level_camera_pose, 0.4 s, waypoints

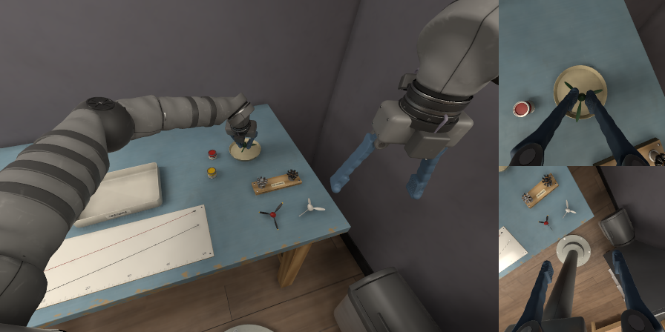R 229 318 246, 0 100 0, 99 0 -10, 124. L -18 572 652, 7 90 44, 98 1 -17, 15. Camera 626, 0 73 68, 100 0 0
R557580311500600500599500490124 L495643413507590544598501483015

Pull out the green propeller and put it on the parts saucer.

L495648413507590544599501483000
